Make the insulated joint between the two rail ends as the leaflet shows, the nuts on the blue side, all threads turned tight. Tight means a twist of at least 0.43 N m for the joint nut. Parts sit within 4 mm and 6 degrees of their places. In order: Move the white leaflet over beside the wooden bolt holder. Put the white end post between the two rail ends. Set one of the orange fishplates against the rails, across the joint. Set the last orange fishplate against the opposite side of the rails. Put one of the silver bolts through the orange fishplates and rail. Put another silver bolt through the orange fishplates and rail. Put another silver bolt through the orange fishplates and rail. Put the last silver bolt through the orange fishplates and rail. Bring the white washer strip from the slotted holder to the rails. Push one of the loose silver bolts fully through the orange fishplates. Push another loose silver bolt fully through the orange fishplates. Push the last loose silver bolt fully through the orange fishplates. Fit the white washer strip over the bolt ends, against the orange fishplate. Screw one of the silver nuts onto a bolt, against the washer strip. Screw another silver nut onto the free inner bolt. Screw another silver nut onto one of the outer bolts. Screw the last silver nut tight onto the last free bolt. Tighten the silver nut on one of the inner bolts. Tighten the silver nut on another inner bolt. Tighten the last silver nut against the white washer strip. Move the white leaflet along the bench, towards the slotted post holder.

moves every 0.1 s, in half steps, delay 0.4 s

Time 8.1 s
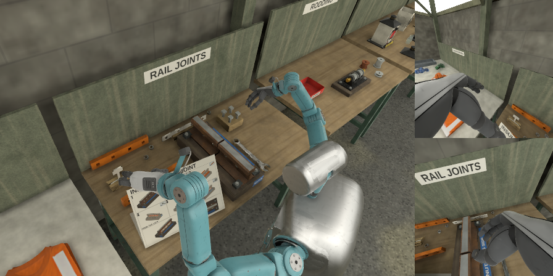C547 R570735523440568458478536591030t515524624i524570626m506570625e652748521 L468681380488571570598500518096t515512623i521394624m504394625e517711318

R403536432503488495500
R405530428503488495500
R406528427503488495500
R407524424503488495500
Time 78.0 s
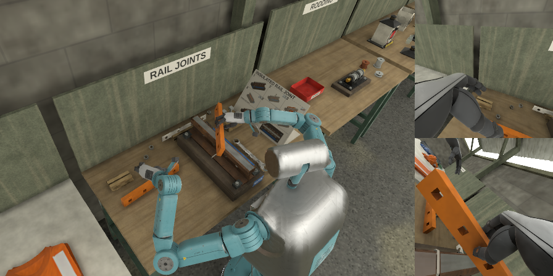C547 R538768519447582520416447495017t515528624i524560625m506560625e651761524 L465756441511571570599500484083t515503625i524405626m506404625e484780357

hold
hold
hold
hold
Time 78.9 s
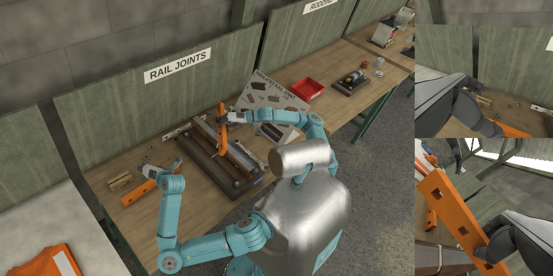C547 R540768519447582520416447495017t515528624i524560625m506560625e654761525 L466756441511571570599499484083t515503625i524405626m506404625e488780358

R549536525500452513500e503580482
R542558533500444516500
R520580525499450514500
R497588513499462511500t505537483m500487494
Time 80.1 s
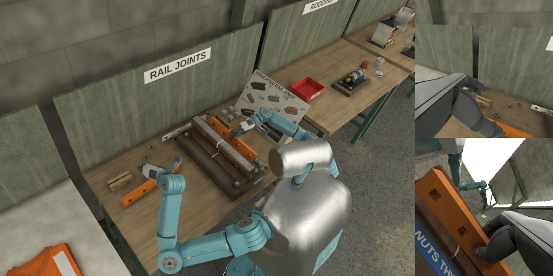C547 R557794524433570476450433445017t516528624i524560625m508560625e659788517 L467756441511571570599500484083t515503625i524405626m506404625e488780358

hold
R502494499
hold
hold
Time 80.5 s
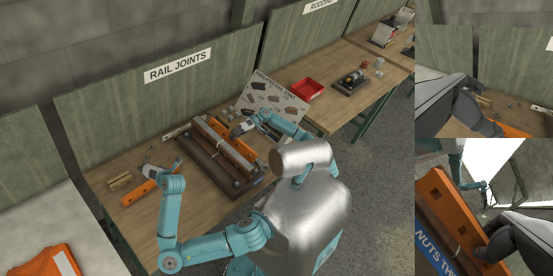C547 R557794524433570475450433445017t516528624i524560625m508560625e659788517 L467756441511571570599500484083t515503625i524405626m506404625e488780358

R500496500
hold
R496502495497500503500
R488512489493504504500
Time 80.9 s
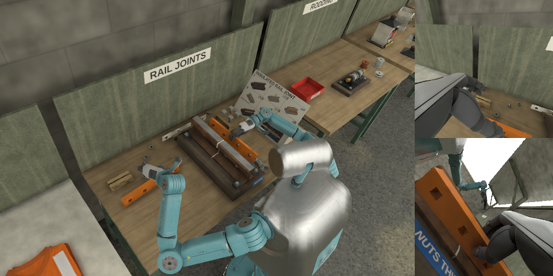C547 R557794524433571475450433445017t516528624i524560625m508560625e659788517 L467756441511571570599500484083t515503625i524405626m506404625e488780358

R480522485491506505500
R479522484493506504500
R484520487494504502500e496514495
R491514489e497508497
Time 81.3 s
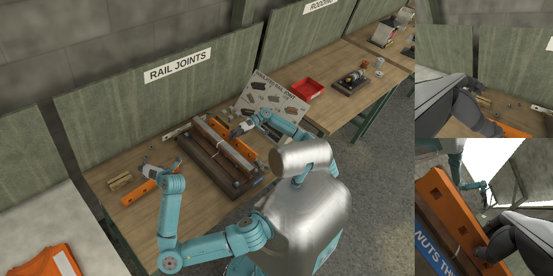C547 R556794524433570475450433445017t516528624i524560625m508560625e659788517 L467756441511571570599500484083t515503625i524405626m506404625e488780358

R496508495e499504498
Re499502498
R502498499
hold
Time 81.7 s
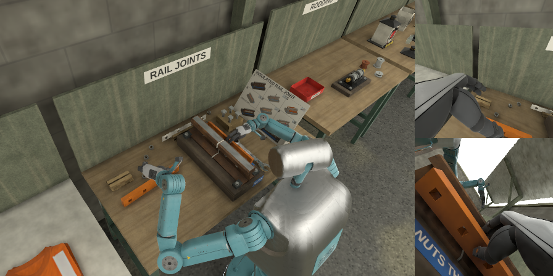C547 R552799521430567474450429451017t516528624i524560625m508560625e657793515 L467756441511571570599500484083t515503625i524405626m506404625e488780358

hold
R499498498t503522493i498491497m499493497
R499496498t500502500i500499500m500499500
R499496498t500499500i500501500m500501500
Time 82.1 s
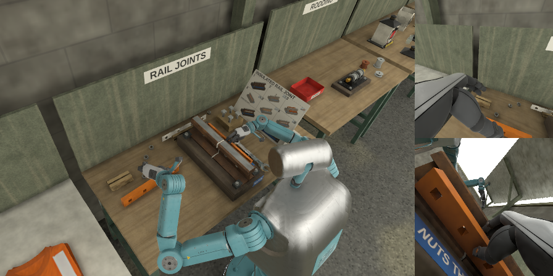C547 R551801520430567474450428451017t516528624i524560625m508560625e657794514 L467756441511571570599500484083t515503625i524405626m506404625e488780358

Rt500500499i500502500m500502500
Rt500500499i500503500m500503500
Rt500500499i500503500m500503500
Rt500499500i500505500m500505500
Rt499500500m499504500
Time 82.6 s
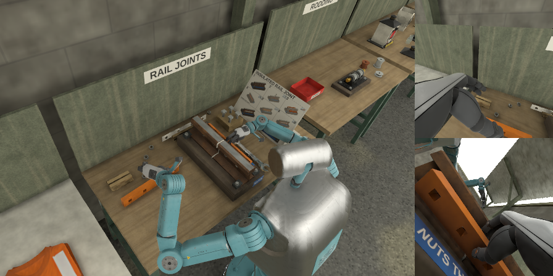C547 R551801520430567474450428451021t516525625i525560625m508561625e657794514 L467756441511571570599500484083t515503625i524405626m506404625e488780358

R500502500t499501500m499505500
Rt499503500i499501500m499504501
R499502498m499504501
R499502498t500502500m499504501
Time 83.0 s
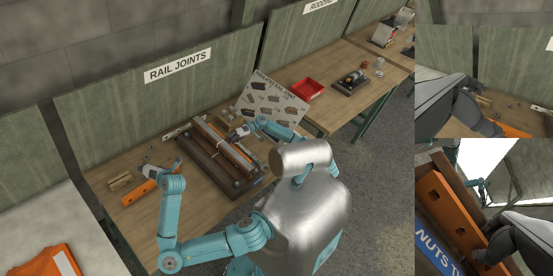C547 R551800520430567474450428451025t516524624i524564625m508564625e657794514 L467756441511571570599500484083t515503625i524405626m506404625e488780358

Rt500502500
R497500500500500500500
R497498500t501496500i500506500m499510501
R497490497498500501500t501489500i500512500m499517500
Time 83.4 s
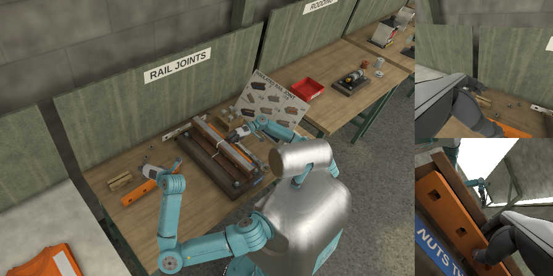C547 R551801520430566474450428452027t515525624i524567625m506566625e657794514 L467756441511571570599500484083t515503625i524405626m506404625e488780358

R497486497497498505500t500481499i500517500m499525499
R499484496495498509500t500480500i500519500m500531499
R498484494493496511500t500482500i500526499m500536497
R496484493491494515500i501528498m501533496
R494484489491494515500t500494500i501527497m501530496
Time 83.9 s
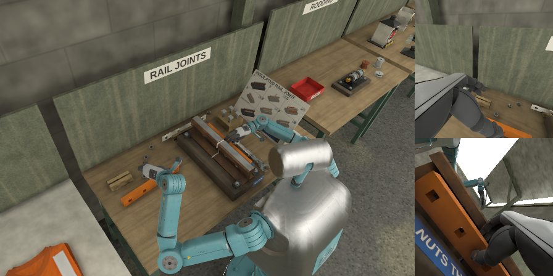C547 R552800520429566473451427452038t516519625i523572625m505572624e657794514 L467756441511571570599500484083t515503625i524405626m506404625e488780358

R491488486492496512500i502527496m501509500e491508495
R491488486493496511500i502530495m501488504
R490490488494496508500i502531494m501483505
R495496497495498504500i501500500m500487503
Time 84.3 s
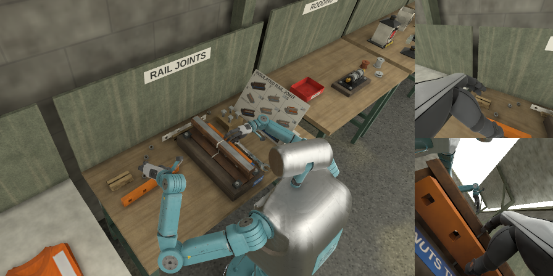C547 R553797521424557468459420455082t515499625i522583626m505607622e657796513 L467756442511571569599500484083t515503625i524405626m506404625e488780358

R497498500496496501500i500487504m500493501
R496498498496496498500i499485504m500497500
R495498497496496495500i499491502
R496500498
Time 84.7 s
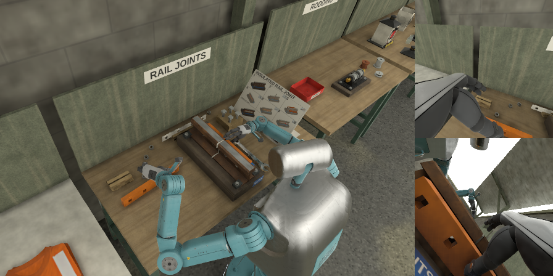C547 R551794519422550463466416458094t515497625i524613621m507600625e654798512 L466756441511571570599499485083t515503625i524405626m506404625e488780358

R496500498497498497500i500498500
R495500497497498497500
R493500495497498497500
R493500495t500501500
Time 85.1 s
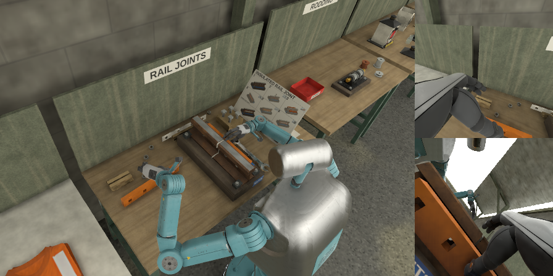C547 R551794519423550460466415460084t515497625i524597625m506596625e652797512 L467756441511571570599500484083t515503625i524405626m506404625e488780358

R493502495499498498500
R492502494499498498500
R491502492499498498500t500503500
R494502492499498498500t500504500
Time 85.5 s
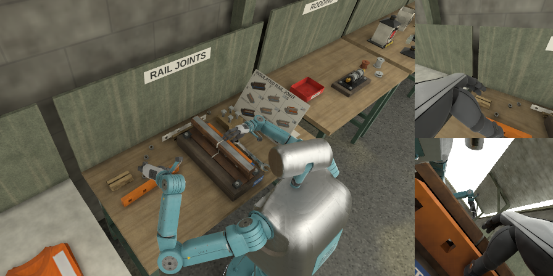C547 R550794518425551458464415461085t515496624i524596625m506596625e651797513 L467756441511571570599500484083t515503625i524405626m506404625e488780358

R495502494t501505501
Rt501506501
hold
Rt502505501
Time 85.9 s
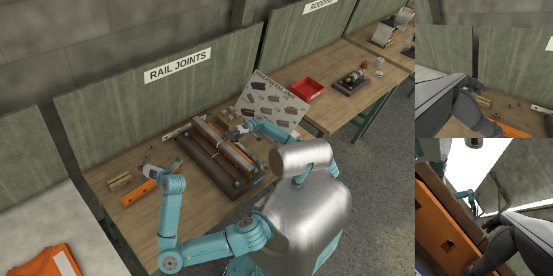C547 R549794518426552457463416461086t514495624i524596625m506596625e650797513 L467756441511571570599500484083t515503625i524405626m506404625e488780358

hold
hold
Rt502504501
hold
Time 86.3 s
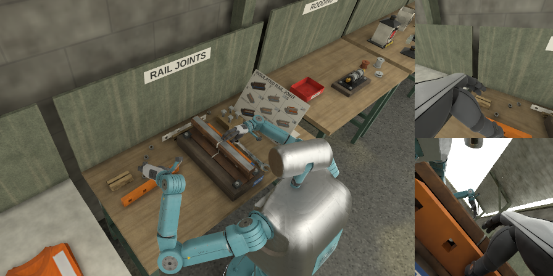C547 R549794517427552457463416461084t514497624i524596625m506596625e650796513 L467756441511571570599500484083t515503625i524405626m506404625e488780358

R496496495
R492492494498500501500
R491490492
R492490491
R491494492
R491498492
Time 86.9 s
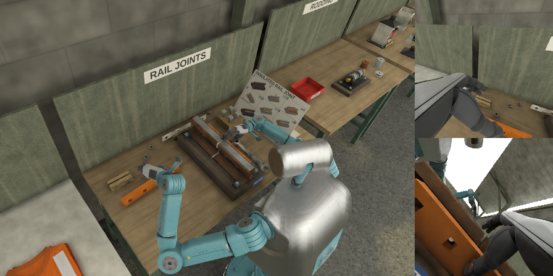C547 R549794517426552457463416461083t515498624i524596625m506596625e650797513 L467756441511571570599500484083t515503625i524405626m506404625e488780358

R491500492
R491502492t500502500
R491502492
R490502490
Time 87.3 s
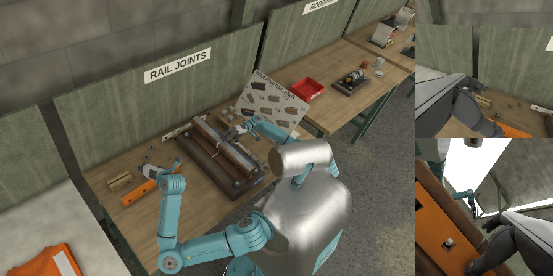C547 R547792516426552457463415461082t516499625i524596625m506596625e649796513 L467756441511571570599500484083t515503625i524405626m506404625e488780358

R490502490t499502500
R490502490
R490502490t500501501
R492502494
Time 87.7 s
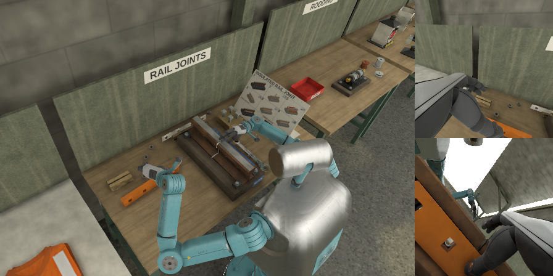C547 R545793515426552457463416461082t516499624i524596625m506596625e648797513 L467756441511571570599500484083t515503625i524405626m506404625e488780358

hold
hold
R495504497
R493504498t501503500
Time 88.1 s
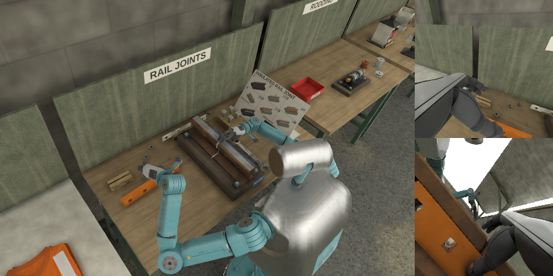C547 R543793513426552457463416461083t515498624i524596625m506596625e647797512 L467756441511571570599500484083t515503625i524405626m506404625e488780358

R490504500
R488504502
R488504502
Rt498504500
hold
